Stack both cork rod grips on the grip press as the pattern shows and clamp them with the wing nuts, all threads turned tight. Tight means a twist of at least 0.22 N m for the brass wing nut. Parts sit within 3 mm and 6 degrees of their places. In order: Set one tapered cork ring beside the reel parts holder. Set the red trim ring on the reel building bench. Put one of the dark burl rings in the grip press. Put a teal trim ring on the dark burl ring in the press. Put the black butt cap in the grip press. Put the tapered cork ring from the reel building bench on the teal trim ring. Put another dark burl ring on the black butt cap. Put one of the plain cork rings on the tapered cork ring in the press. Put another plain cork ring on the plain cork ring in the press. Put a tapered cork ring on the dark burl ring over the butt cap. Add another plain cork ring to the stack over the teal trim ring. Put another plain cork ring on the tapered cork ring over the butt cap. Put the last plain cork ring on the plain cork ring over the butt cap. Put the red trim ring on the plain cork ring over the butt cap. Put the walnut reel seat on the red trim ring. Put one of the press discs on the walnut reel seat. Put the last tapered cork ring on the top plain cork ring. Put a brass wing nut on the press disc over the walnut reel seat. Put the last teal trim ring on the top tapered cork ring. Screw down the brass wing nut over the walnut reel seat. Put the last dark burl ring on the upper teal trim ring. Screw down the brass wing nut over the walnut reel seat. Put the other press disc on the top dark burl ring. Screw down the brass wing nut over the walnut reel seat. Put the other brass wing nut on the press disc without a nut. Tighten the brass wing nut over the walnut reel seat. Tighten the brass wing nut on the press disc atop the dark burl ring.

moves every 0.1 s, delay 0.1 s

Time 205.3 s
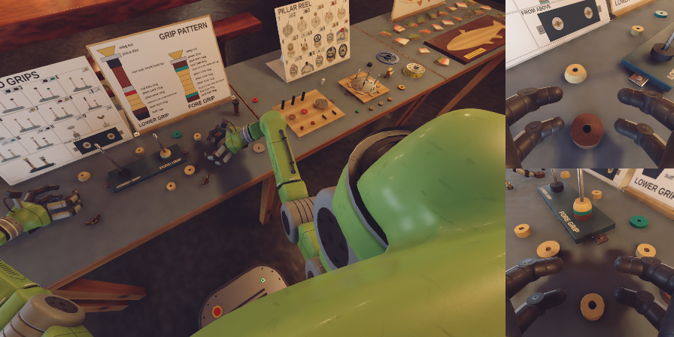C558 R462652366413549499499499600048t518468631i518532631m482532631r482468631e532623291 L352654323521550584597500476052t518534634i518466634m482465635r482535634e409614237

R501502500
R501500500
hold
hold
hold
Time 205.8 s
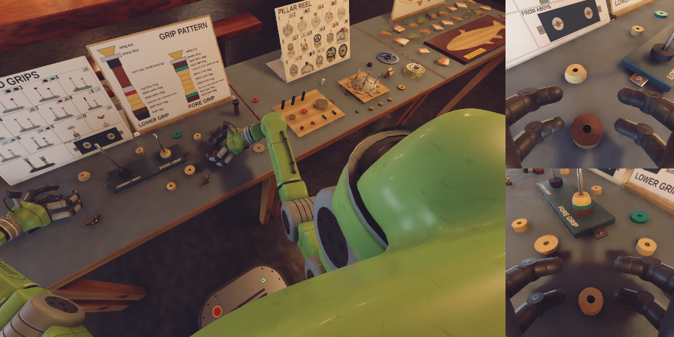C558 R462654366413550499499499600048t518468631i518532631m482532631r482468631e533624291 L352654323521550584597500476052t518534634i518466634m482465635r482535634e409614237

R501505500t500505500i500495500m500494500r500506500 L500505500t500495496i500505497m500505496r500494496
R502511500t500511500i500489500m500489500r500511500 L499510500t500489496i500511497m500511496r500489496
R502510500i500488500m500488500r500512500 L499509500t500489497i500511497m500512497r500489497
R501504500t500511500i500488500m500488500r500512500 L500504500i500509499m500510499r500490499
Rt500509500i500495500m500495500r500505500 Lt500496500i500506500r500495500
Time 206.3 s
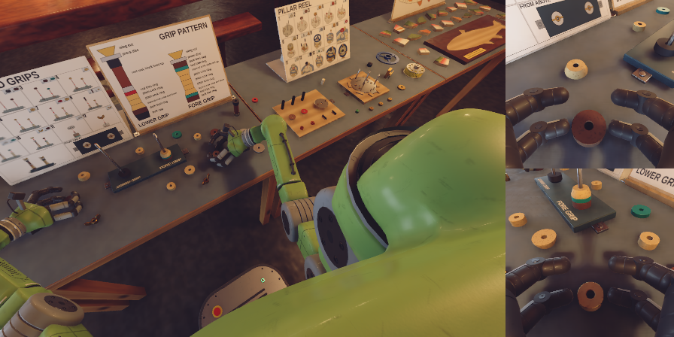C558 R463657366413550499498500600031t518477631i518523631m482524631r482476631e533624291 L352657323521550584597500476035t518525631i518474631m482474631r482526631e408615237

Ri500495500m500499500r500501500 Lt500495500i500505500m500500499r500500499
Rt500494499i500498499m500497498r500503498 Lt500497499i500502499m500504498r500496498
Rt500494498i500495498m500493497r500507497 Lt500496498i500504497m500508496r500493496
Rt500497497i500493496m500490495r500510495 Lt500496498i500505496m500510496r500490496
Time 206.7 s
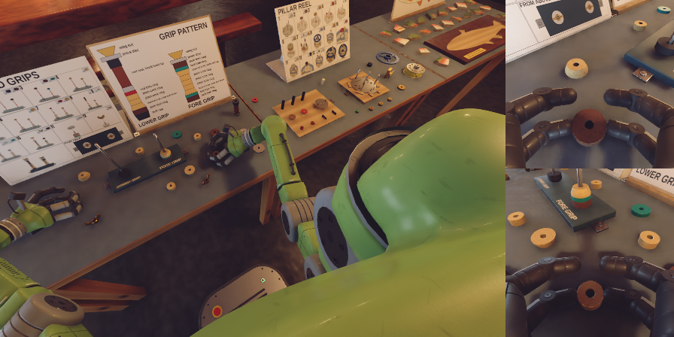C558 R463658366413550499499499600017t518484631i518517631m482520631r482480631e533625291 L352657323521550584597500476023t518520630i518480631m482475631r482525631e408615237

Li500505497
hold
Ri500499499 Li500501500
L501496499
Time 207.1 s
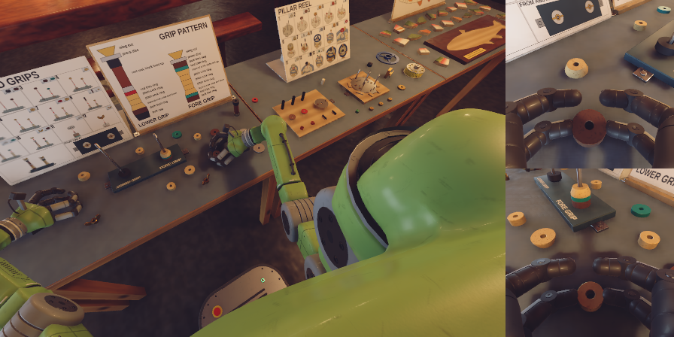C558 R463658366413550499499499600014t518480628i518510627m482519630r482481630e533625291 L352657323521550584597500476015t518516629i518485627m482476630r482524630e408615237

L502492500
R500497499 L504484502
R500493499 L507476504500501500500
R497484499 L512466506
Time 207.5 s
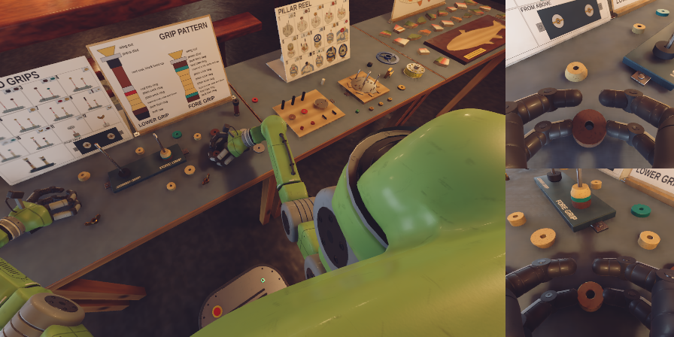C558 R463657366413550499499499600013t518481628i518510627m482519630r482481630e533624291 L353654323521550584597500476014t518515628i518485627m482476630r482524630e409614237

R493476499500501500500 L517458509500502500500
R484467498500503500500 L522454513
R476462497500504500500 L525453515501503499500
R469459496500504500500 L528455516501503499500
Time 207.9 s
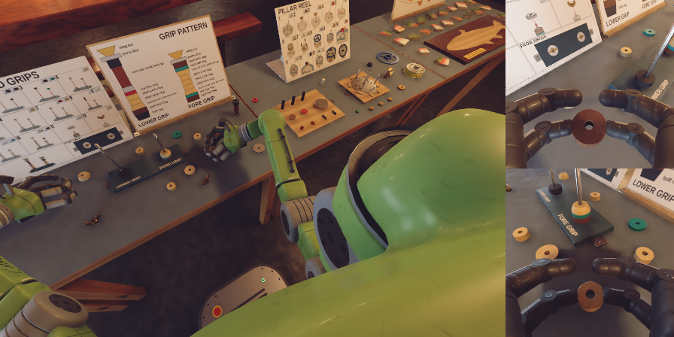C558 R459649366413550501500500600013t518481628i518510627m482519630r482481630e532622291 L358639327522551583597501475014t518515628i518485627m482476630r482524630e413611238

R464459496500505501500 L529456517500503500500
R461462495500506501500 L531457518500503500500
R459464495500506500500 L533459520501503500500
R456467495500505500500 L536464521501503500500
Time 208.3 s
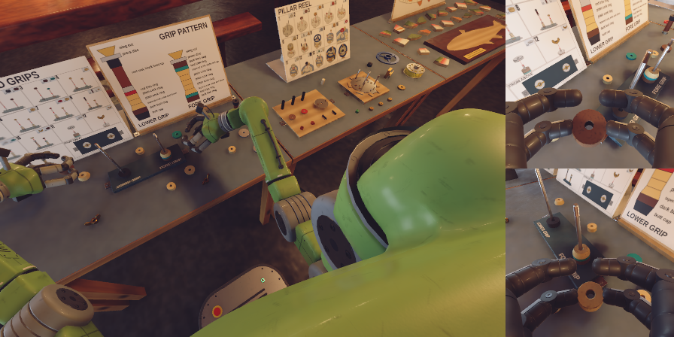C558 R445632365413550507508500600013t518481628i518510627m482519630r482481630e528619291 L370621334525550583596500471014t518516628i518485627m482476630r482524630e417606240

R454471495500505501500 L538469522
R458480496500504501500 L536479521500502499500
R465488496500503500500 L531490518
R475495497 L522498513
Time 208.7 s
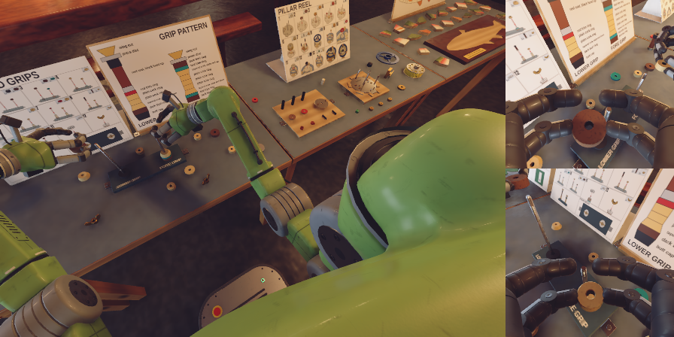C558 R426621363414550512514500599013t518481628i518510627m482519630r482481630e520614294 L385609343527550582595500468014t518515628i518485627m482476630r482524630e422603243

R484499497 L515502508
R493501498
L503500500
hold
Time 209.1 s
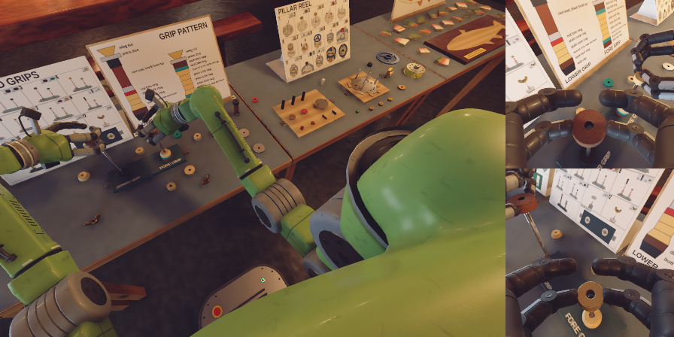C558 R418620362414550513515500599013t518481628i518510627m482519630r482481630e516613295 L391609347528550582595500468014t518516628i518485627m482476630r482524630e425604244

hold
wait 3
R502500500 L500499499
hold
hold
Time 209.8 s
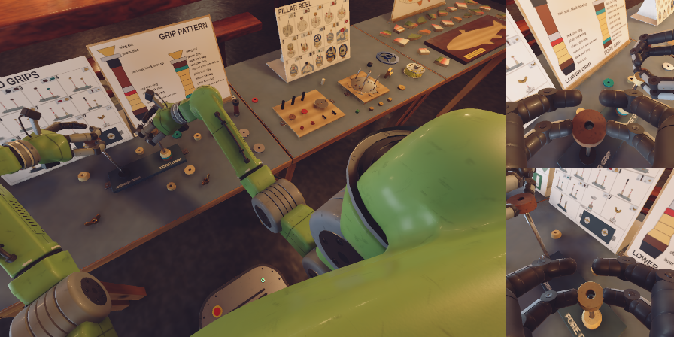C558 R419620363414550513515500599013t518481628i518510627m482519630r482481630e516613295 L391609347528550582595500468014t518516628i518485627m482476630r482524630e425604244

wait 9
R499500499 L502501499
R498502499 L503502498
R498504499 L502503498
R500504499 L501504499
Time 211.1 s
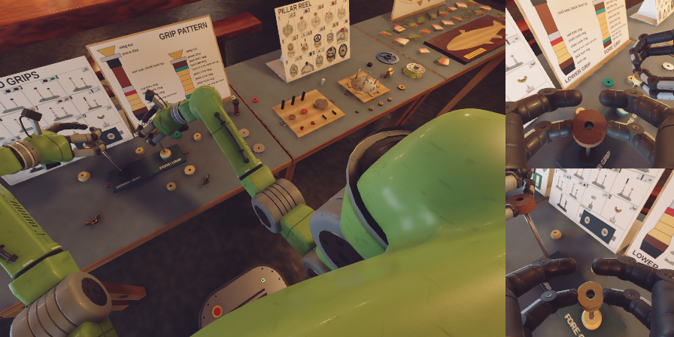C558 R418621363414550513515500599013t518481628i518510627m482519630r482481630e516613295 L391610347528550582595500468014t518516628i518485627m482476630r482524630e425605244

R501504499 L501505499
R501505500 L501506499
R501507500 L501508499
R501510499 L501512499
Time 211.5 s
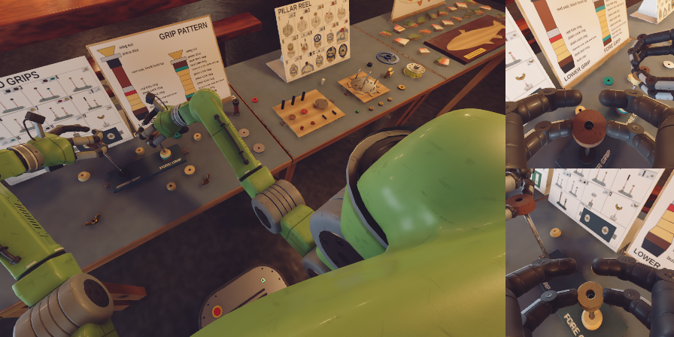C558 R418623363414550513515500599013t518481628i518510627m482519630r482481630e516614295 L392612347528550582595500468014t518516628i518485627m482476630r482524630e426606243

R501517499 L501521499
R500522499 L501529499
R500528500 L501537500
R501532499 L501542499
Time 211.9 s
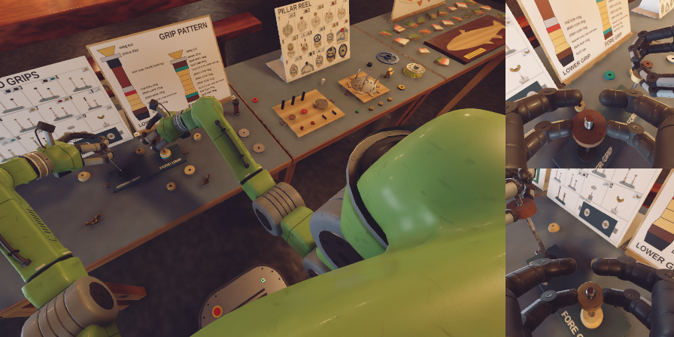C558 R418630363414550513515500599013t518481628i518510627m482519630r482481630e517616294 L391620347528550582595500468014t518516628i518485627m482476630r482524630e427609242

R501531499 L501544499
R501526499 L500543499500500501500
R501518500 L501539499
R501513500 L501534499
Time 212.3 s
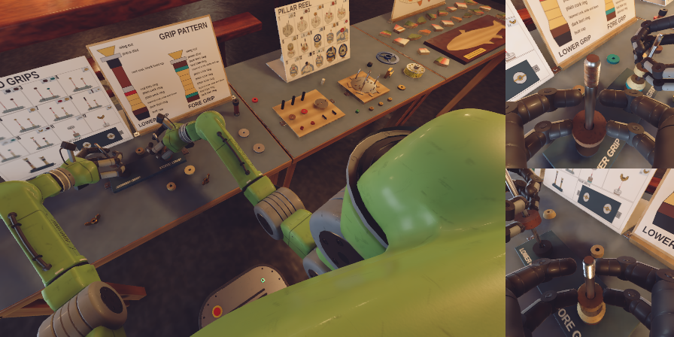C558 R418642363414550513515500599013t518481628i518510627m482519630r482481630e518620293 L391638347528550582595500467014t518516628i518485627m482476630r482524630e428615241

L501525499500500500500
R501502499 L500517499
L501508499
hold
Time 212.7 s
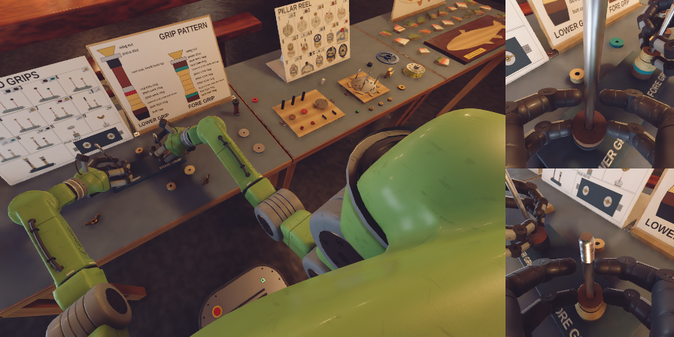C558 R418646363414550513515500599013t518481628i518510627m482519630r482481630e518621293 L391649347528550582594500467014t518516628i518485627m482476630r482524630e428618241

hold
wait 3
R500499499
R500498499
hold
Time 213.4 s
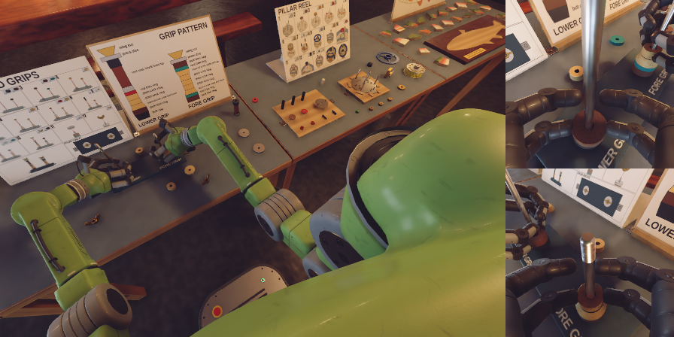C558 R418646363414550513515500599013t518481628i518510627m482519630r482481630e518621293 L392650347528550582595500467014t518516628i518485627m482476630r482524630e429618240

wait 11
R500500499t500498500i500503501m500493497r500506497 L500500500t500503501i500498501m500507498r500493498
R500501499t500494502i500510503m500501499r500498499 Lt500509503i500491504m500500501r500500501
R501500499t500489504i500518504m500509500r500490501 L500500499t500516504i500483505m500492502r500508502
R502498499t500490502i500518503m500511500r500488501 L500499497t500515504i500483505m500490503r500510503
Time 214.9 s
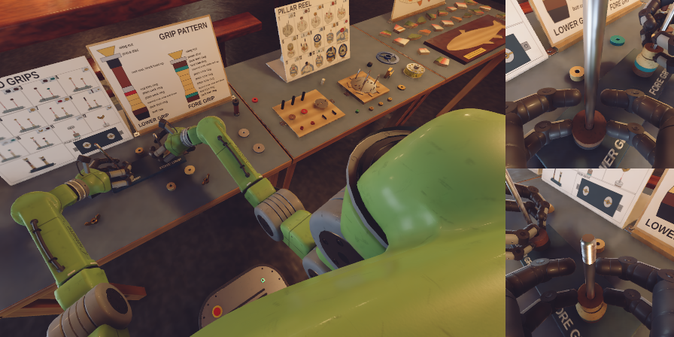C558 R417646363414550513515500599018t518479629i518513628m482520630r482481630e518621293 L391650347528550582595500467019t518519630i518483629m482476631r482524631e428618241

R507496499m500511500r500489501 L499497494t500510502m500489502r500510502
R513496500m500506500r500494500 L496494489500499500500m500495501r500505501
R523495503500498500500m500502500r500498500 L490492481500498500500i500498500
R530494509501496500500 L483491476500496500500
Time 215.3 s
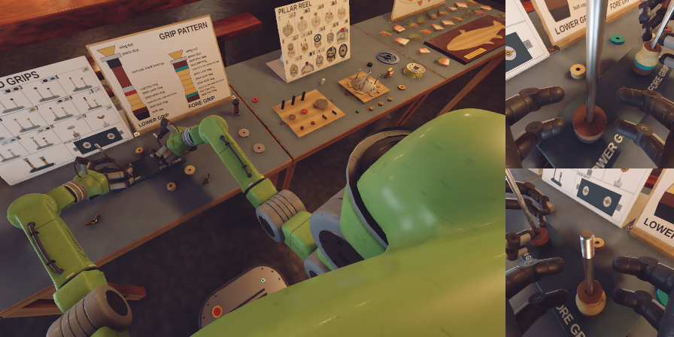C558 R420645362414550513516500599045t518469631i518530631m482531630r482469631e519621292 L391649344528550582595500468050t518533633i518467633m482466633r482534633e429618239

R535496522500495500500 L471491477500494500500
R536501534500493500500 L460492483500493500500
R531508543500492500500 L452495495500491500500
R525513545500492500500 L450501506500490500500
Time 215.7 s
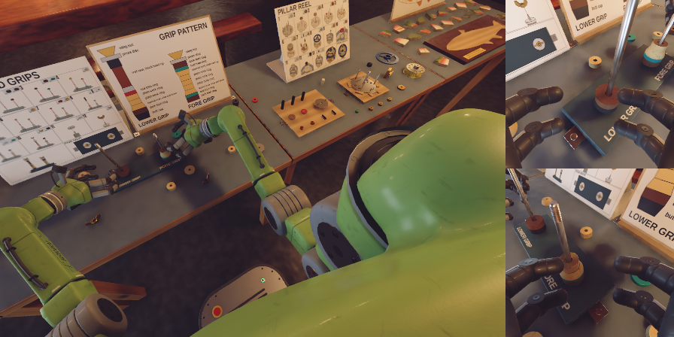C558 R433644371414550508509500600046t518469631i518531631m482531630r482469631e522620298 L379646337522550584597500475051t518534633i518466633m482466633r482534633e426618237

R518517539500494500500 L452505516500490501500
R512518529500496500500 L456509520500491501500
R507517516 L465512519500493501500
R503512507 L475515516500495501500
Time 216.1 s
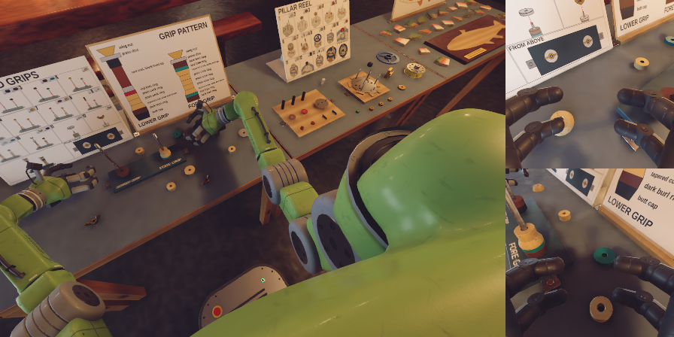C558 R441650386413549499499500600046t518469631i518531631m482531630r482469631e521615313 L359648341511550586599500487051t518534633i518466633m482466633r482534633e415614242

R502507501501500499500 L486514510500496501500
L494512505
L499507502
hold
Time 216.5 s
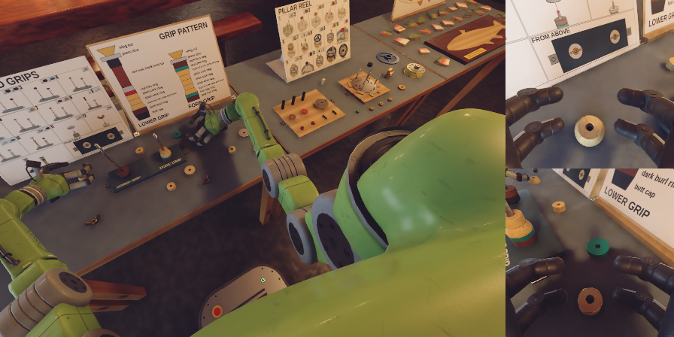C558 R442654388413550499498499600046t518469631i518531631m482531630r482469631e521615316 L351654346507550586600500492051t518534633i518466633m482466633r482534633e410613247

hold
hold
R501506500t500504500i500494500m500495500r500506500 L502507499t500494497i500505497m500506497r500494497
R501511500t500510500i500489500m500489500r500511500 L503514498t500488497i500511497m500511497r500489497
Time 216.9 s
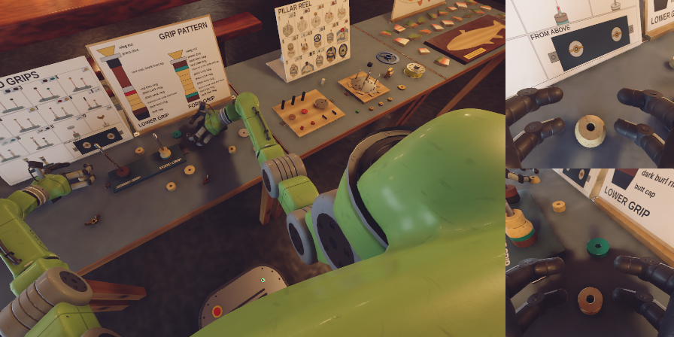C558 R442654388413550499498499600046t518469631i518531631m482531630r482469631e521615316 L351654346506550586600500493051t518534633i518466633m482466633r482534633e410613247

R501510499t500511500i500488500m500488500r500512500 L503512498i500511498m500512498r500488498
R501504499t500511500i500488500m500488500r500512500 L501504499i500511499m500510499r500490499
Rt500507500i500495500m500495500r500505500 Lt500494500i500505500m500505500r500495500
Rt500506500i500495500m500501500r500499500 L501504499t500497500i500505500m500505500r500495500
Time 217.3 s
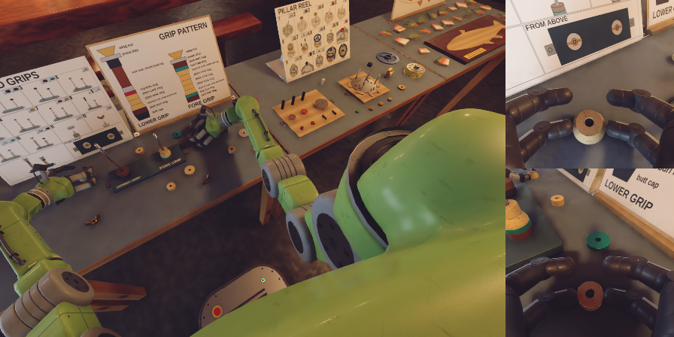C558 R442658388413550499498499600023t518480631i518519631m482520631r482480631e521615316 L351658346506550587600501493029t518522630i518477631m482476631r482524630e410614247

Rt500493499i500499499m500497498r500503498 Lt500499500i500503500m500500499r500501500
Rt500494498i500496497m500493496r500507496 Lt500499500m500500499r500501500
Rt500496498i500494496m500490496r500510496 Lt500501501i500501500m500501500r500499500
Rr500509496 Lt500501499i500503499m500505499r500496499
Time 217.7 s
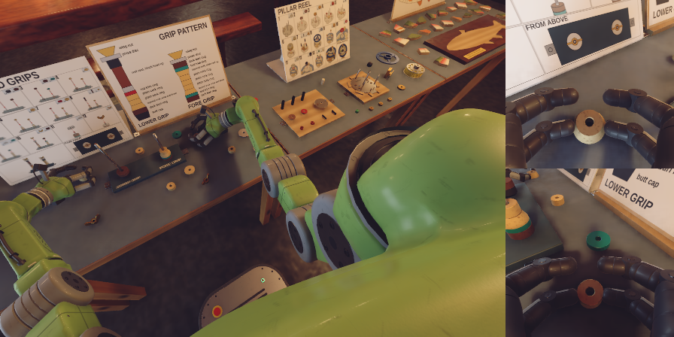C558 R442658388413550499498499600020t518479630i518515630m482519630r482481630e521615317 L351658346506550587600501493022t518520630i518482631m482477630r482523630e409614247

Lt500499498i500506497m500508498r500492498
L501503499t500497497i500508496m500510496r500490497
R500497499 L502499499i500506497
R500493499 L502493499i500503499
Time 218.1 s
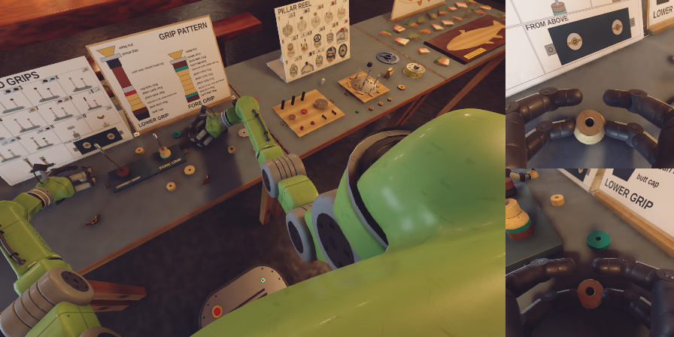C558 R442658388413550499498499600015t518479629i518510627m482519630r482481630e521615317 L351658346506550586600501493016t518519629i518487628m482477630r482523630e409614247

R498486497500501500500 L503486500t500499500
R497477495 L505479500500501500500
R493469490500502501500 L509475499500502500500
R489463486500503501500 L511469499501503500500
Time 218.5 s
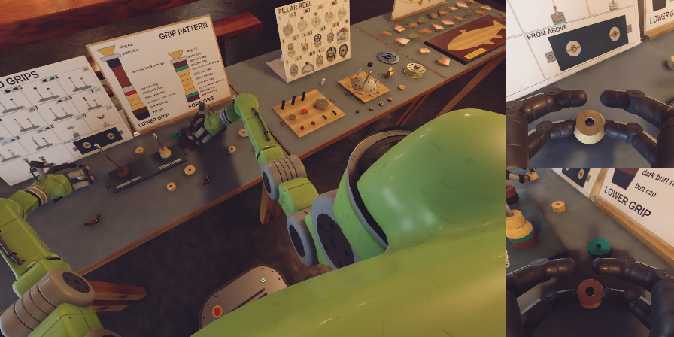C558 R441653387413550500499499600014t518479629i518510627m482519630r482481630e521615314 L353653346506550586600500492011t518517628i518490627m482477630r482523631e411613246

R485461481500505500500 L515464499500504500500
R482460478500505500500 L519460499500506500500
R479462476499505500500 L523458500500507500500
R478463475499505500500 L525458500500507499500
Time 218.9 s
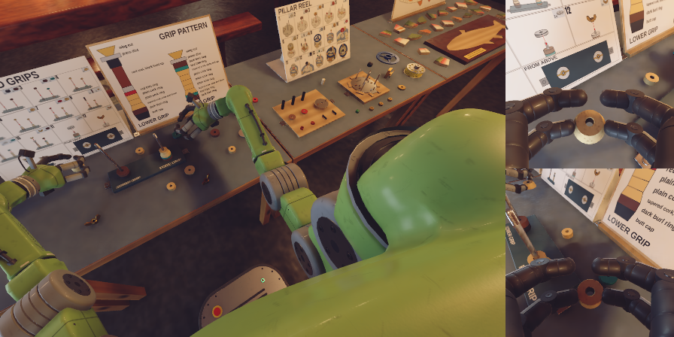C558 R435637381413550505506499600014t518479629i518510627m482519630r482481630e520614307 L358640346511550586599501487011t518517628i518490627m482477630r482523631e413610246

R476466473500505501500 L527458500500507499500
R475470471500505501500 L529460500500507500500
R477479473500504500500 L531462500500507500500
R480486476 L533463500500507500500
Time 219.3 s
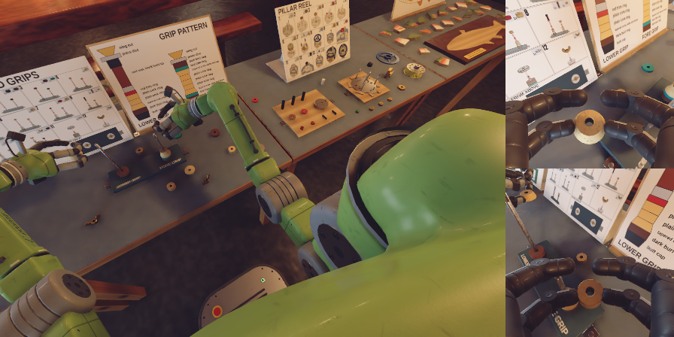C558 R425624370414550512513500599014t518479629i518510627m482519630r482481630e518613299 L369623346518550584598500478011t518517628i518490627m482477630r482523631e417606245

R486494482500501500500 L533468500500507500500
R491498488 L533475500500506499500
R496501494 L531484500500504499500
L528492500500503500500
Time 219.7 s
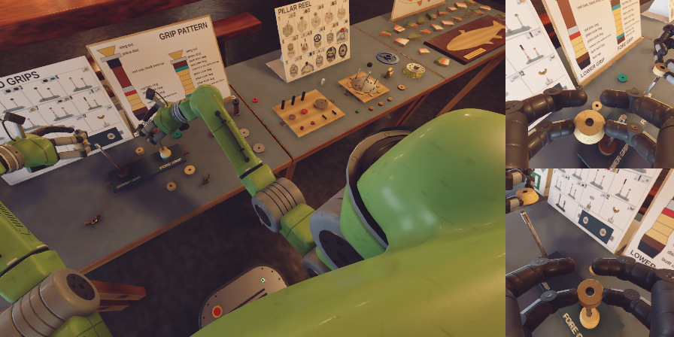C558 R418620363415550514516500599014t518479629i518510627m482519630r482481630e516613296 L382610346525550583596501470011t518517628i518490627m482477630r482523631e421603245

L522499500
L515502500
L508502500500501499500
L503501499
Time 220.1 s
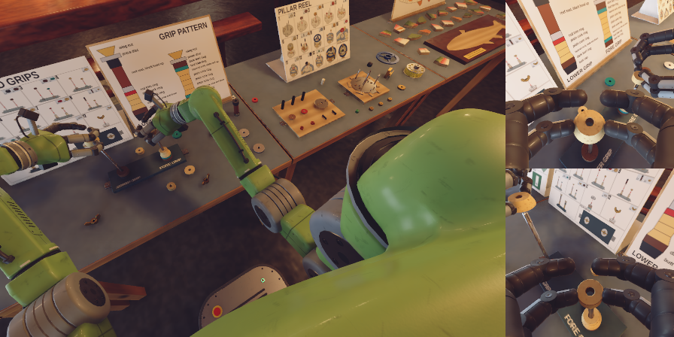C558 R418621363414550514516500599014t518479629i518510627m482519630r482481630e516613295 L391609347527550582595501468011t518517628i518490627m482477630r482523631e425604244

hold
R501499499
hold
hold
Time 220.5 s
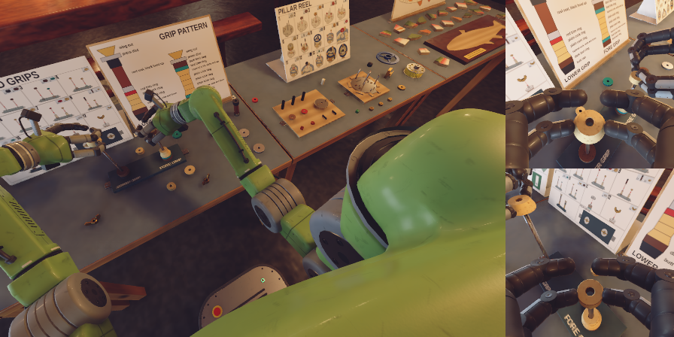C558 R418621363414550514516500599014t518479629i518510627m482519630r482481630e516613295 L391609346528550582595500468011t518517628i518490627m482477630r482523631e425604243

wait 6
R502501499 L501501499
R503502499 L501503499
R502503499 L500504499
R501504500 L500504499
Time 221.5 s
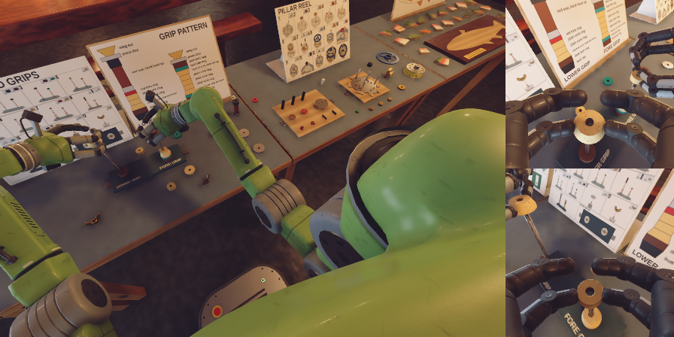C558 R419621363414550514516500599014t518479629i518510627m482519630r482481630e516613295 L391610346528550582595500468011t518517628i518490627m482477630r482523631e425604243

R501505499 L501505499
R501506499 L501506499
R501508499 L501508499
R501512500 L501511500
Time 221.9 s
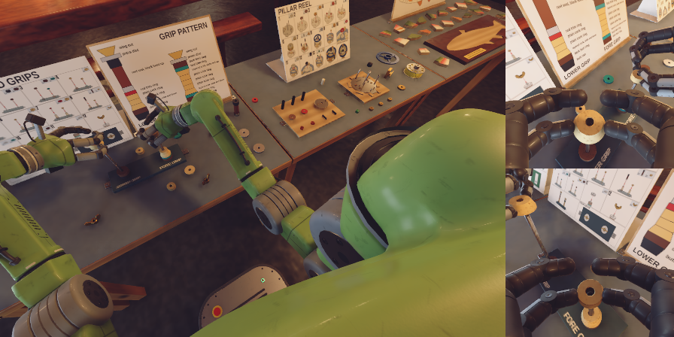C558 R419624363414550514516500599014t518479629i518510627m482519630r482481630e517614295 L391613346528550582595500467011t518517628i518490627m482477630r482523631e426605243

R501520500 L501519500
R501528499 L501527499
R501533499 L501535499
R501532500 L501538500
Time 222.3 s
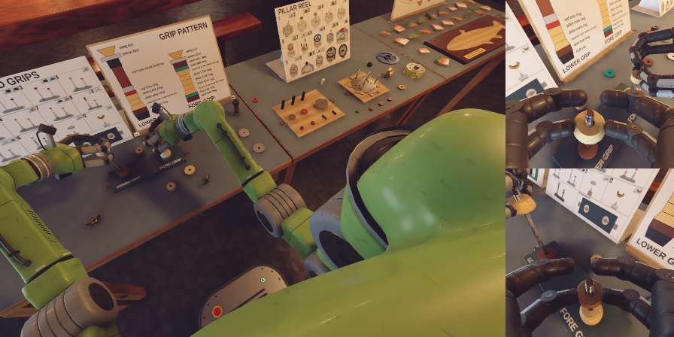C558 R419633363414550513516500599014t518479629i518510627m482519630r482481630e517616294 L391622346528550582595500467011t518517628i518490627m482477630r482523631e427608242

R501524500 L501539500
R501515499 L501538499
R501507499 L501536499
L501532499
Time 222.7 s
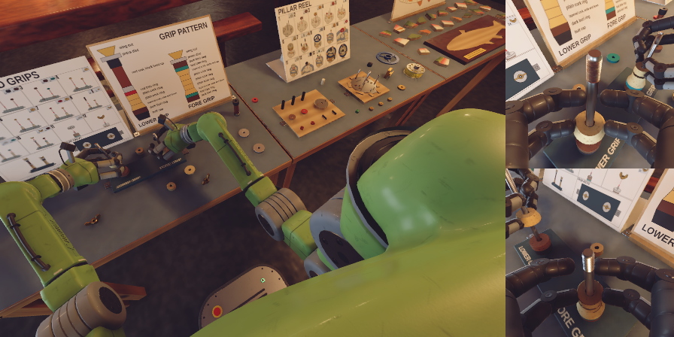C558 R419642363414550514516500599014t518479629i518510627m482519630r482481630e518620293 L391638346528550582595500467011t518517628i518490627m482477630r482523631e428614241

L501524499
L501516499
L501507500
hold
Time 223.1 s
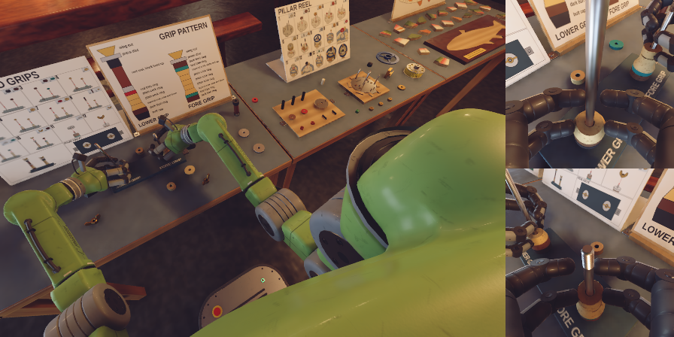C558 R419642363414550514516500599014t518479629i518510627m482519630r482481630e518620293 L391647346528550582595500468011t518517628i518490627m482477630r482523631e428617240

hold
R500500500
hold
hold
hold
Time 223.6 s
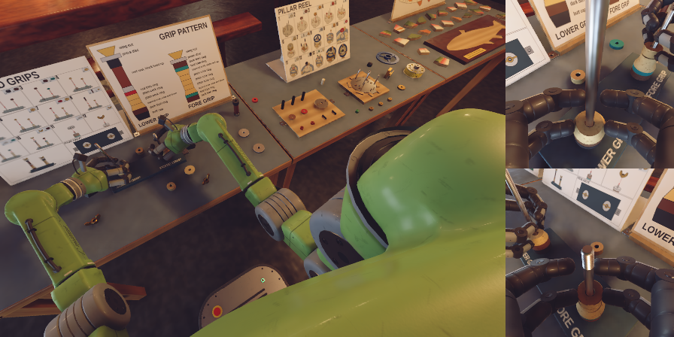C558 R418642363414550514516500599014t518479629i518510627m482519630r482481630e518620293 L391647346528550582595500468011t518517628i518490627m482477630r482523631e428617241

hold
hold
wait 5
R501500499i500502501m500493497r500507497 L501501499t500501501i500498501m500508497r500492497
R501501499t500496501i500509502m500500498r500500498 Lt500506501i500491502m500502498r500498498
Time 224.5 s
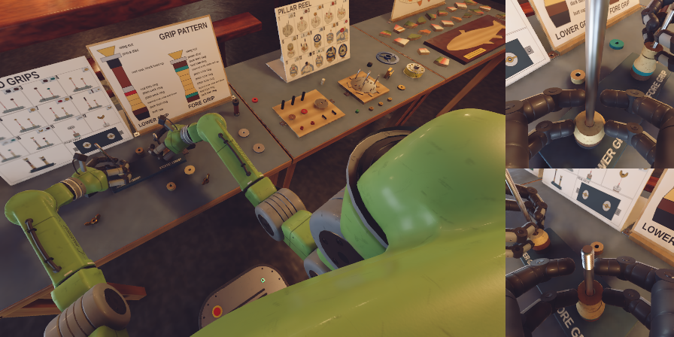C558 R418642363414550514516500599014t518479629i518510627m482519630r482481630e518620293 L391647346528550582595500468011t518517628i518490627m482477630r482523631e428617241

R501500499t500492502i500517504m500508500r500492500 Lt500513503i500482503m500494500r500506500
R502498500t500490502i500519503m500512500r500488500 L501499499t500514503i500480503m500491500r500509500
R507496499m500512501r500488501 L500493499500499501500m500490501r500510501
R513495498m500507501r500493501 L500485500499498501500t500505501
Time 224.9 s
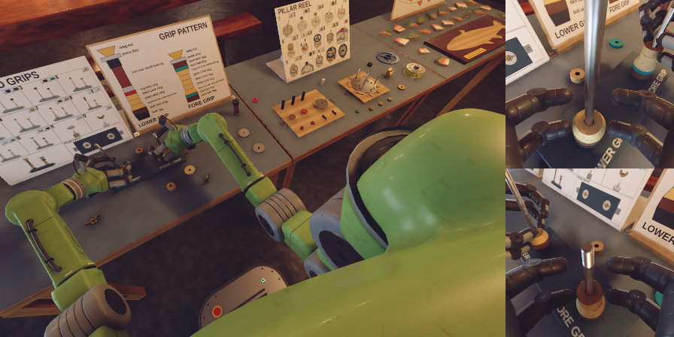C558 R419642363414550514516500599039t518471631i518526630m482527630r482473630e518620292 L391647346528550582595500468041t518529631i518473630m482472630r482528630e429617240

R523495498 L501478502497496501500m500497500r500502500
R532496499500499501500 L502472506495494501500i500499500
R542497502500498501500 L502466513493492502500t500500499
R549499505500497500500 L503463518491489503500m500501500
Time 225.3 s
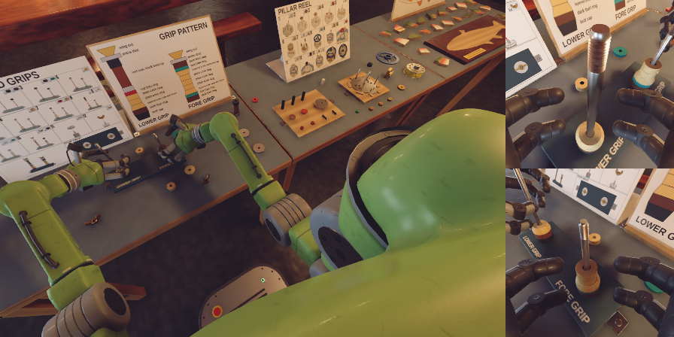C558 R429641362414549513515500599046t518469631i518530630m482531631r482469631e523621290 L391638348522555581597500474049t518533632i518468631m482467631r482532631e430615241

R553503508 L503464522490487503500
R553505510500497500500 L503469524489486502500e499479526
R553508510500497500500 L503474528488486501500e497477532
R552509512500497500500 L503482531487485500500
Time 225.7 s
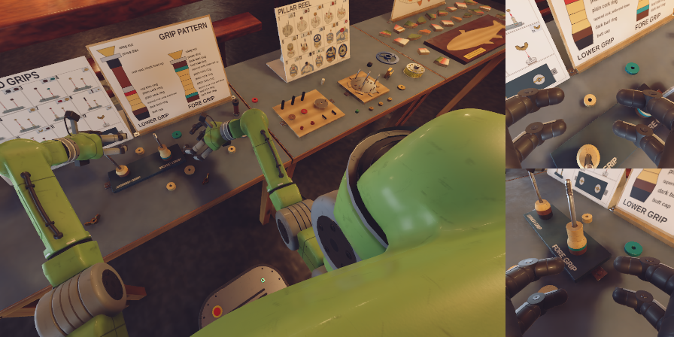C558 R450642366414549510512500599046t518469631i518531630m482531631r482469631e529622287 L391625357506567574600500492048t518532631i518468631m482468631r482532631e429606248

R551514512500497500500 L504497533487484500500
R548517512500497500500 L504515532486483500500
R540518510 L503532526485482499500
R531518509500499499500 L501543519485481498500
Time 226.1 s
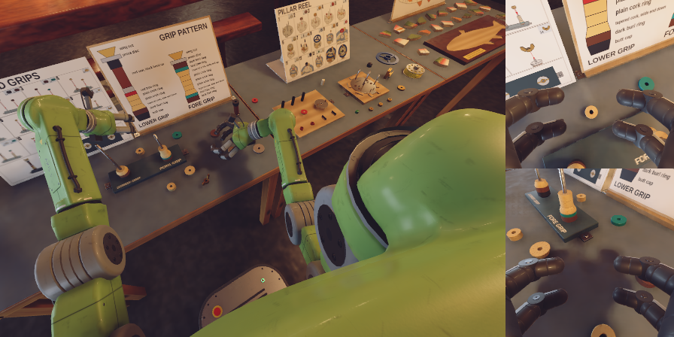C558 R470649370413549507508499600046t518469631i518531630m482531631r482469631e534622289 L392628370492580559599500514049t518532631i518468631m482468631r482532631e429597263

R518517505500499499500 L500551511486482497500
R509512502 L499551505488484496500
R503507499e500500502 L499546501491488497500e498504521
L499537499494492498500
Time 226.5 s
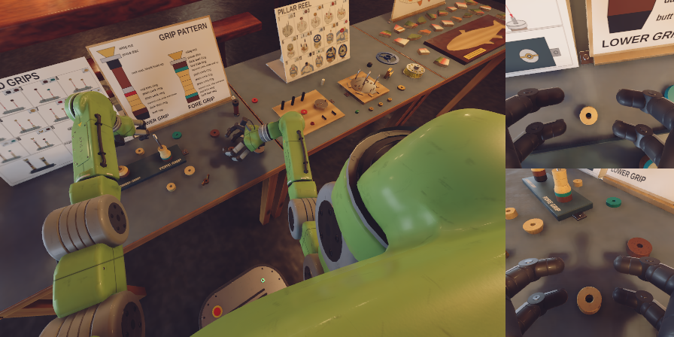C558 R477655372413549506507500600046t518469631i518531630m482531631r482469631e536623291 L392647374484590540593500537049t518532631i518468631m482468631r482532631e429592276

L500528498496495498500
L500517498498497499500
hold
L500503498
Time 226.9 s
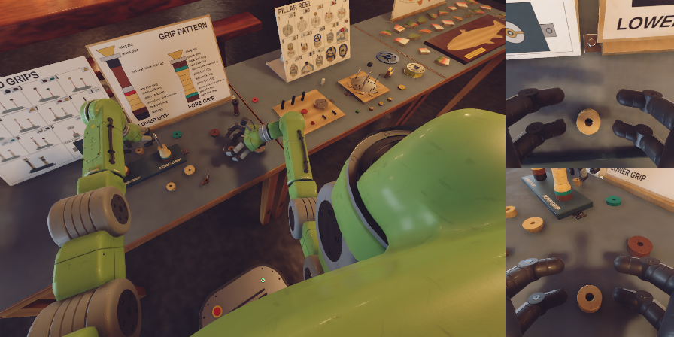C558 R477655372413550507507499600046t518469631i518531630m482531631r482469631e536622291 L391657374483593533590500543049t518532631i518468631m482468631r482532631e429593281

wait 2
L500499499
hold
R499499499
hold
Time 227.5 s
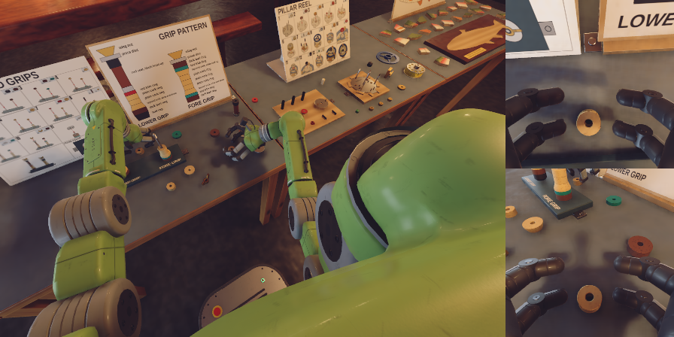C558 R477655372413550506507499600046t518469631i518531630m482531631r482469631e536622291 L391657374483593534590500543049t518532631i518468631m482468631r482532631e429593281

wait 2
R500504498t500504500i500495500m500494500r500506500 L500505498t500495500i500506500m500506500r500494500
R500509498t500510500i500489500m500489500r500511500 L500509498t500489500i500511500m500511500r500489500
R500508498t500511500i500488500m500488500r500512500 L500508498t500489500i500512500m500512500r500488500
Rt500511500i500488500m500488500r500512500 L500503499t500489500i500512500m500512500r500488500
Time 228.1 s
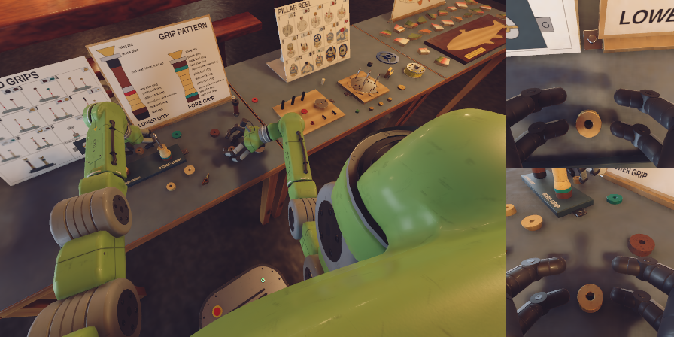C558 R477656372413550506507500600038t518473631i518527630m482527631r482473631e536623291 L391660374483593534590500543040t518528631i518472631m482473631r482528631e429594281

R500500499500500500500t500508500i500495500m500495500r500505500 Lt500492500i500505500m500505500r500495500
Ri500495500m500500499r500500499 L500499498t500494500i500505500m500500499r500500499
Rt500493499i500499499m500496498r500504498 Lt500506499i500501499m500503499r500497499
Rt500494498i500496497m500493496r500507496 Lt500506498i500504497m500506497r500494497
